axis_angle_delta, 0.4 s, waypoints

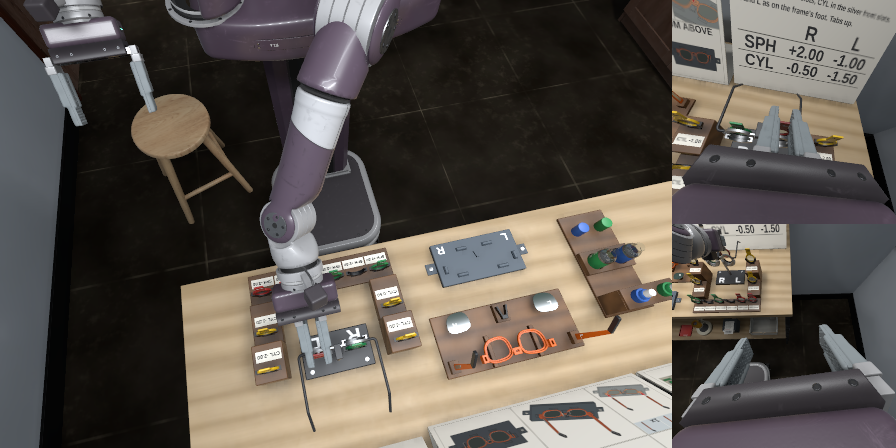R 216 -362 322, 68 0 -73, 11 -99 11, 94. L 632 -136 166, 82 -1 -57, -1 -100 -1, 17. Base. Camera 673 -118 782, -38 9 -92, 23 97 0

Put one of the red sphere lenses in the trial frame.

right position: 0.0 0.0 0.0; rotation: -0.04 -0.99 0.10 0.1
left position: -0.1 0.0 -0.4; rotation: -0.59 -0.73 -0.35 0.1; gripper: 0.8
base: 0.0 0.0 0.0
